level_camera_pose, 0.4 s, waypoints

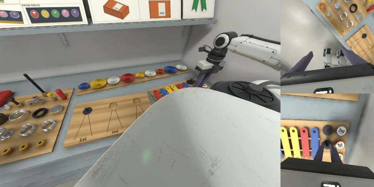R 361 387 439, 0 100 0, 97 0 25, 24. L -367 168 -43, 0 100 0, 35 0 94, 128. Base. Head -52 46. Camera 415, 0 72 70, 100 0 0
R590597360500600500597500525024 L408542239500600500535500594128 B500500500 E500500

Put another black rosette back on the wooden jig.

R590597360500600500597500525000
